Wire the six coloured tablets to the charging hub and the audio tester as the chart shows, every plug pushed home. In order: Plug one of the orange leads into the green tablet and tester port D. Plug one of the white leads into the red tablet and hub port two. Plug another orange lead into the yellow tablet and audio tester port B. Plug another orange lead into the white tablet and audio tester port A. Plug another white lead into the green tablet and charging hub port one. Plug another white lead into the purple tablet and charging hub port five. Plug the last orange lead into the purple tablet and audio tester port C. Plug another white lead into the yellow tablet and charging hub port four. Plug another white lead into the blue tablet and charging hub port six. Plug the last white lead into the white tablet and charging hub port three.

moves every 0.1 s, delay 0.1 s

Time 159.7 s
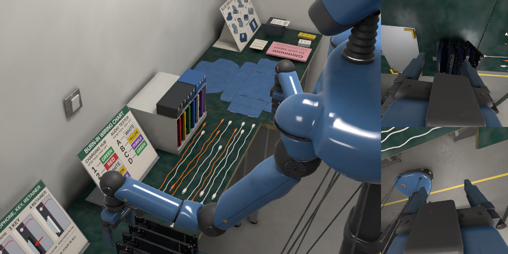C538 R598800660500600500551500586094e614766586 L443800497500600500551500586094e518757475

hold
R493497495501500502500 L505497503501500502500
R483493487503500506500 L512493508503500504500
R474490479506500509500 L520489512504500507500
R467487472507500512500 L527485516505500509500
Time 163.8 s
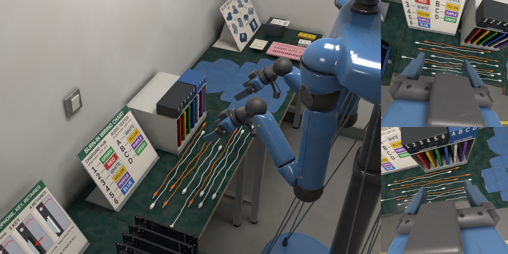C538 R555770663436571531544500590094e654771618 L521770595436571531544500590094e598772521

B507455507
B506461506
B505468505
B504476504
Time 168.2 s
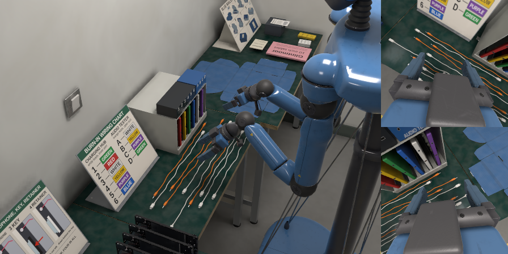C538 R548805690449568553572500569094e651798651 L509805604426567500500500600094e604798552

R485513506502515501500 L474513484500483502500
R484514506501514501500 L475513485500483501500
R485514506501515501500 L475513485499483501500
R485514505501515500500 L475513487499483501500
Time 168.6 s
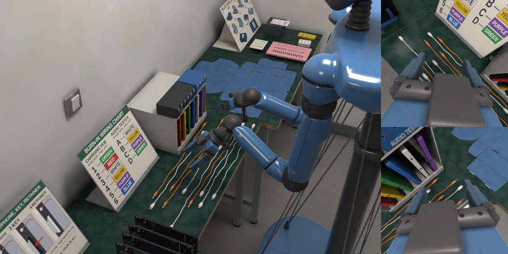C538 R541812692462566565586500551094e641798651 L497811597427566481474500597094e598798557

R485514505500515500500 L475513488500483501500
R486514505500515500500 L475514490500483501500
R486514506501515500500 L476515491499483501460
R485515506500515500500 L476515492500483500460
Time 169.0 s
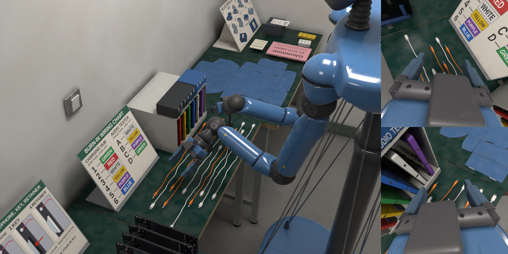C538 R534818695478565573596500529094e627796651 L485818591434564461449500586094e588796565

R486516505500515500460 L475515493500483500460
R486515505500515500460 L476515494500484500460
R486515505500514500460 L476515494500484500460
R487515505500514500460 L476515494500483500460
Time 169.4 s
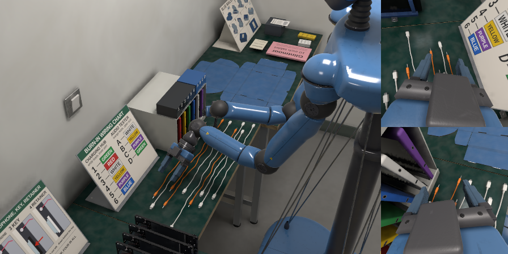C538 R527825697496564577600500505080e612791651 L474825588446564445428500570056e574791574

R488514504499513500460 L478514495501484500460
R490510503499510501460 L483511496501488499460
R494506502500507501471 L489507497500493499472
R498503501 L495503498500496500500
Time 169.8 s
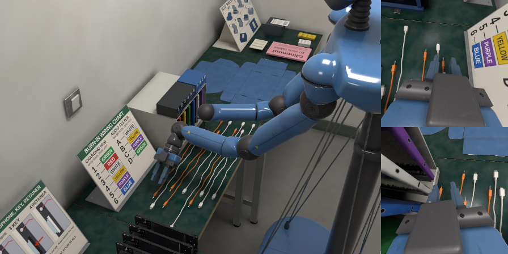C538 R522831699510564576599500487022e597783652 L465831586460564435415500553020e557780582

R500501500499501500500
hold
hold
hold
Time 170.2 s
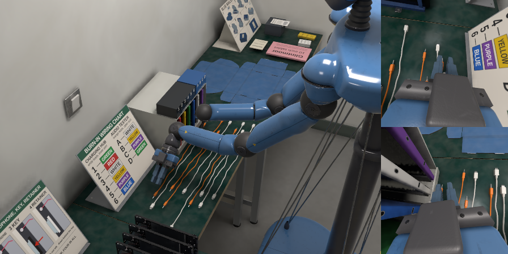C538 R522831699511565575599500485015e594781653 L465831585461564434414500551014e554778583

hold
L500500500
L500500500
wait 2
R497508503501500504500 L499513499500502500500
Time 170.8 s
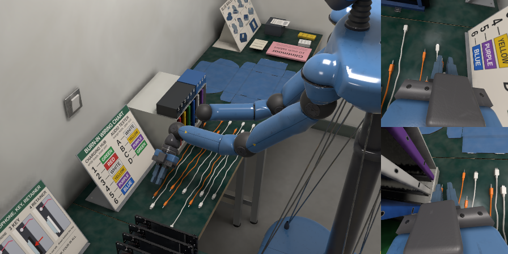C538 R522831699511565575599500485015e595781653 L464831586461564434414500551014e554778583

R493516506502499508500 L498525497500505500500
R491522507502499510500 L498527497500505500500
R491524507501499511500 L499524499500504500500
R494521505501499508500 L498517500
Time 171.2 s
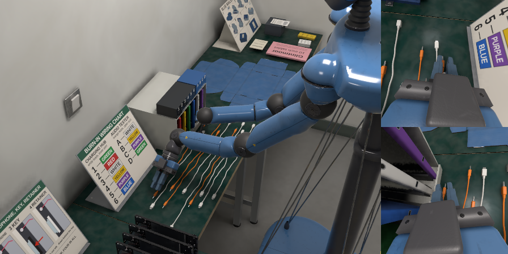C538 R519838702504564577598510486015e595781653 L464840585458564436417501555014e554778583

R498517502 L498510501
R499509500 L499504501
L500502500501500500500
hold
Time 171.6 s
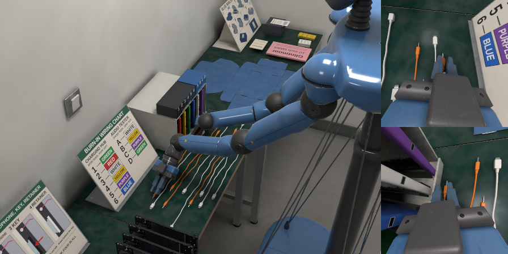C538 R518844703499563578598517487015e593780654 L463845585457564436418500557014e551775584

R500503499499500500485 L500502500500500500486
L500502500
hold
hold
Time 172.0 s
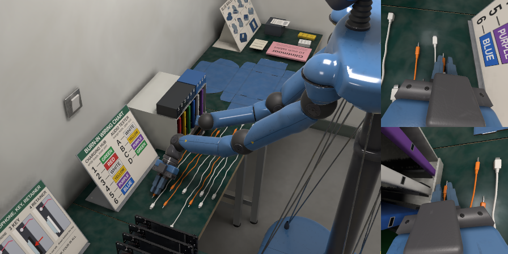C538 R518844703499563578598518487015e593780654 L463845585456564437418500557009e551775584

R499502500
hold
hold
hold
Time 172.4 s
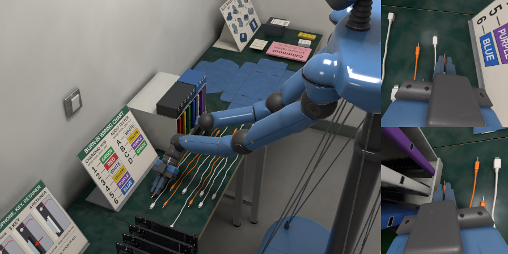C538 R518844703499563578598518487008e593780654 L463845585456564437418500557008e551775584

R504493496 L507492499
R509483492499498499500 L514480498501502499500
R512475490500496496500 L517471498500505500500
R512471488500494494500 L520467500499508500500
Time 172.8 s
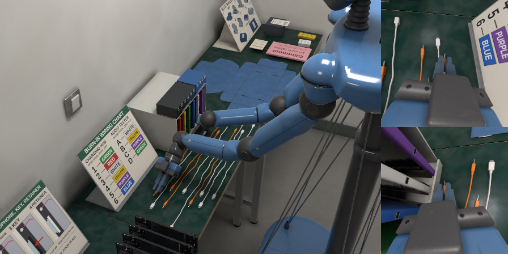C538 R520840701498564577598516489008e598784653 L466839584455565439419500559008e558781581

R511470489500491493500 L523466505499512500500
R510469491500488493500 L526465511500515500500
R510470494501486493500 L530468518499517500500
R510472497501485495500 L533474524499517500500
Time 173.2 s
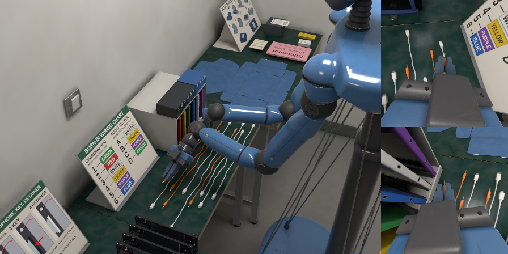C538 R525826696492565576600506505008e608789651 L477824588444565449432500574008e573791573

R510474500501485496500 L534480529500517500500
R510476503501485497500 L534484532500517500500
R510478505501484499500 L534486533500517500500
R510480506500484500500 L534487535500517500500
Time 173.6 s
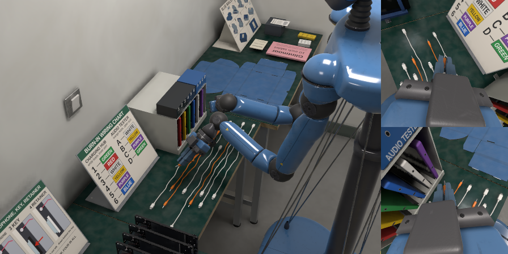C538 R530814696475565572595501532008e622795652 L494815603431565467457500590008e589796567

R510481507500484500500 L532488536500517500500
R510481507501484500500 L530490538500517500500
R509482507501484500500 L528491541500517500500
R509482507500484500500 L526492543500518500500
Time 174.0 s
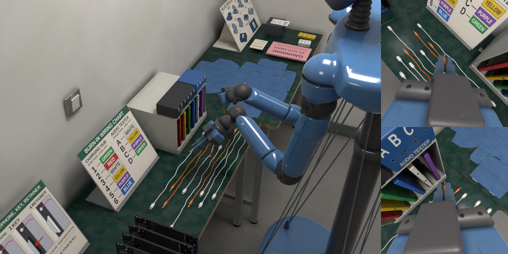C538 R534806699460564565586500552008e630797653 L506811618425564484479500598008e594797565

R510481507500484500500 L523494544500518500500
R510481507500485500500 L521496545500517500500
R510482507500485500500 L519497547500517500500
R509482507500484500500 L517497548500518500500
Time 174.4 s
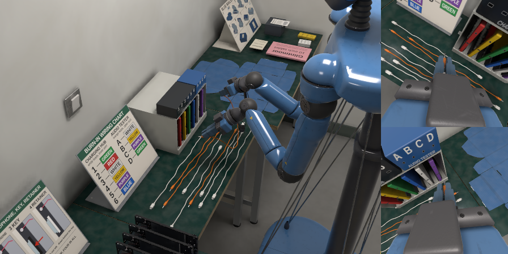C538 R538798702446565553570501571008e638798653 L516809638423564504505500600008e595797568

R509482507500484500500 L517497547500518499500
R509482507500484500500 L518497547501517499500
R502485509501485500500 L511497545501516500500
R489490514501488500500 L498497543500514500500
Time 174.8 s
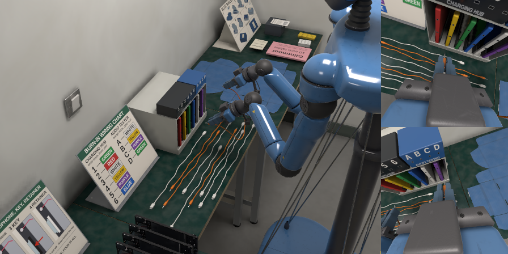C538 R542790705434564538551501586008e640798654 L523808659427564524531500595008e594796574

R477497516500492500500 L482499536500509500500
R469503516 L468500526
R471504514 L465500517
R478501510 L473499511
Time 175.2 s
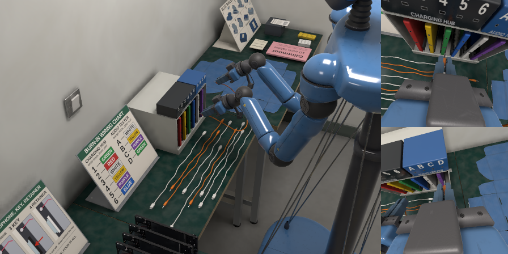C538 R531790712430564532542500591008e631797660 L514807674430564531541500591008e589792584

R487499505 L483498505
R495499502 L492498502
hold
R500499500
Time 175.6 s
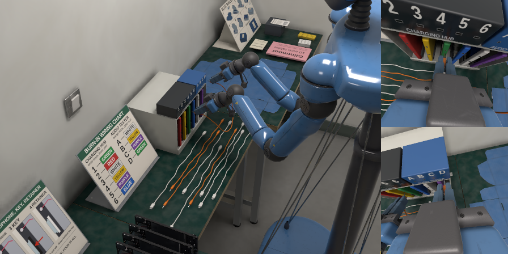C538 R526790715430564532542500591008e626795663 L508807676430564531541500591008e584789589

hold
L499500500
hold
hold
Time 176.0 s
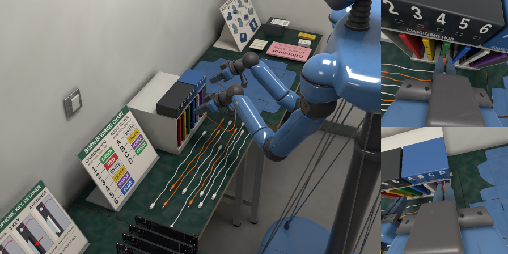C538 R526790715430564532542500591008e626795663 L507807676430564531541500591008e584789589

hold
hold
hold
hold
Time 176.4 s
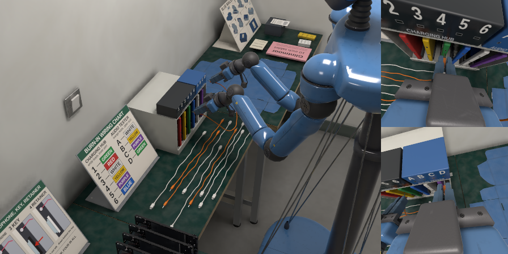C538 R526790715430564532542500591008e626795663 L507807676430564531541500591008e584789589

hold
hold
hold
hold
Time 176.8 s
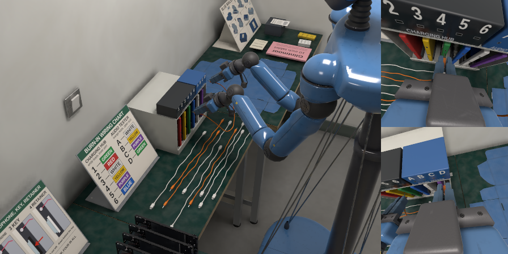C538 R526790715430564532542500591008e626795663 L507807676430564531541500591008e584789589

hold
hold
R496499502 L497500502
R493499503 L493499503
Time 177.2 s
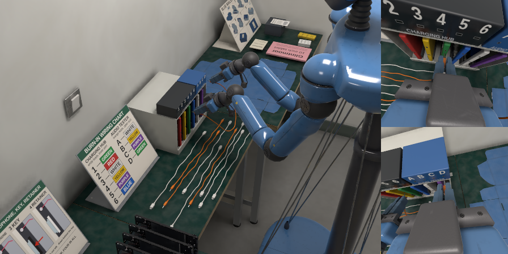C538 R526790715430564532542500591008e626795663 L507807676430564531541500591008e584789589

R492499503 L492499503
R493500503 L494500503
R496500502 L496500502
hold
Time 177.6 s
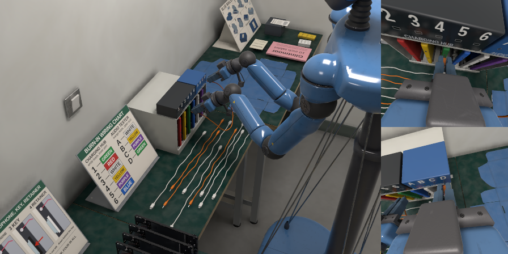C538 R523789716430564532542500591008e623794665 L505807678430564531541500591008e583788591

hold
R497499501501500501500 L496499502501501501500
R494499502501500503500 L493499503502501503500
R492499504502500504500 L491499503502500504500
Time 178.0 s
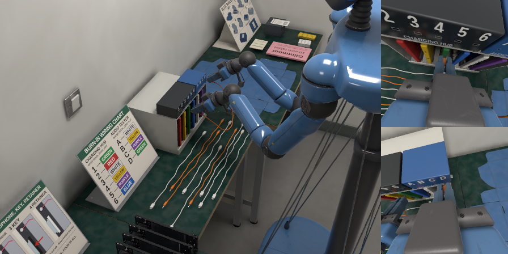C538 R523790716430564532542500591008e623794665 L504807678430564532542500591008e582788591

R491499504502500504500 L491499504502500504500
R491499504502500504500 L490498505502500504500
R491499504502500504500 L489498505502500504500
R491499504 L491498504
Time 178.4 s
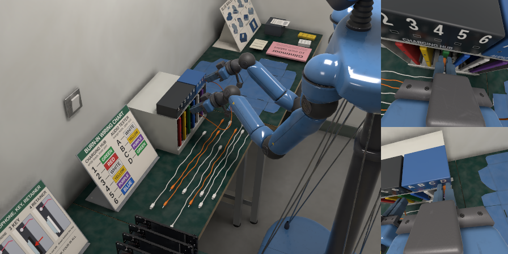C538 R521789717428560533542500591008e623794664 L502807679428561533542500591008e582787591

R492499503 L492498503502500503500
hold
hold
R491499504501500504500
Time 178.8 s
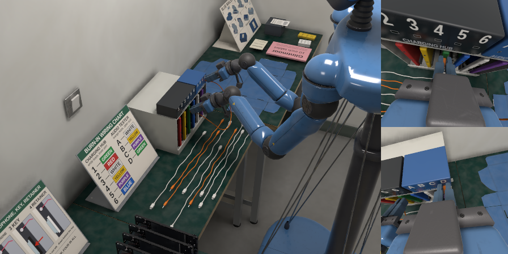C538 R521789717427560534542500591008e624794664 L502807679427560533542500591008e582788591

R491499504502500505500
R491499504502500504500
R491499504502500504500
R492499504502499504500
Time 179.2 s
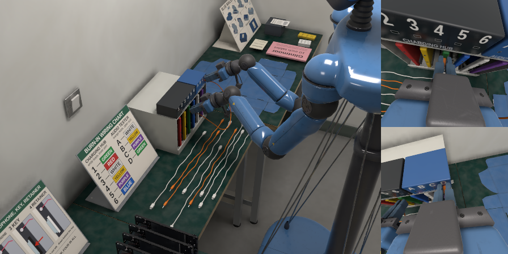C538 R520789718425557534542500591008e624794664 L502807679427560533542500591008e582788591

R491499504502500504500
hold
hold
hold
R496500502 L495499502
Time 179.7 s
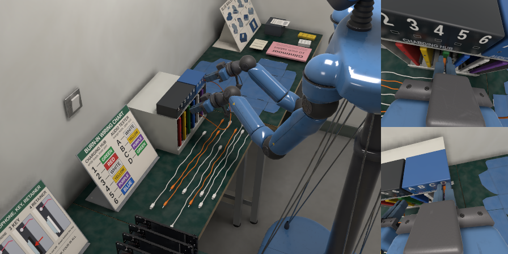C538 R520789718424555535542500591008e625795663 L502807679427560533542500591008e582788591

R500500501501500501510 L499499500501500501510
R500500500500500501509 L499499500500500501509
R499500500500500501500 L499499500
R499499500
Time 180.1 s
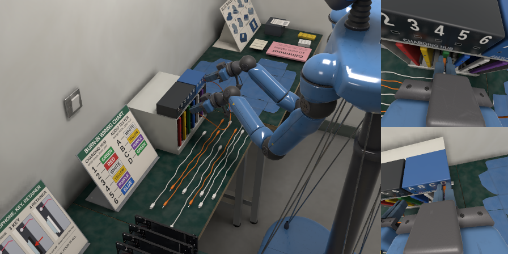C538 R520789718424554535542501591015e626795663 L502807679427560533542500591008e583788590

hold
hold
hold
hold
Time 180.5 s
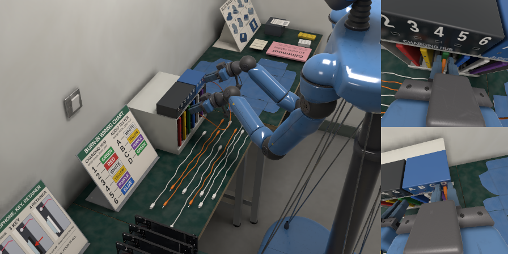C538 R520789718423554535542501591017e626795663 L502807679426559534542500591017e583788590

R501500500
hold
hold
hold
